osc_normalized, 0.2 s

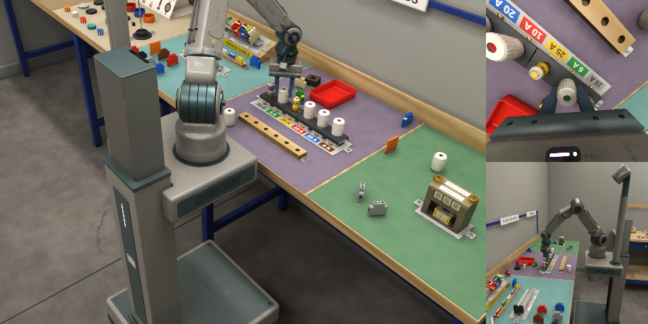R 507 121 75, 1 0 -100, -69 73 -1, 36. Base. Camera -608 -948 968, 52 59 -62, 77 -64 3

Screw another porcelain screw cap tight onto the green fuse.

[0.000, -0.006, -0.001, 0.003, 0.004, 0.003, 0.14, 0.000, 0.000, 0.000]
